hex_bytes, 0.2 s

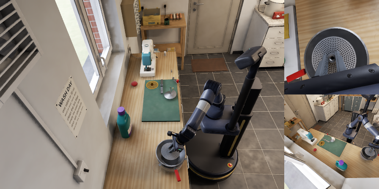R 70 1187 650, -49 87 0, -1 0 100, 21. Base. Camera 1371, -7 70 71, 99 10 0

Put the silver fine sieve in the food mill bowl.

79F80E8A57FC8267FEFFF800800800
